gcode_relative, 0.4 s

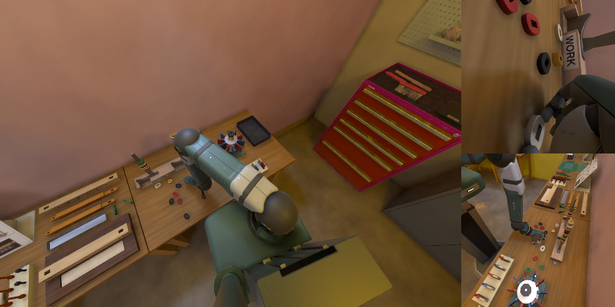R 479 235 -1, 44 -21 -87, 45 89 1, 21, tips 16 22 106, 17 71 108, 6 44 69. Base. Camera 5 150 978, 51 -18 -84, -33 -94 0

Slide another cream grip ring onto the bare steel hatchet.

G91 G1 X-3.7 Y10.2 Z2.4 A-6.0 B-11.3 C11.2 S18.8
M100 (index) 0.0 0.8 1.0
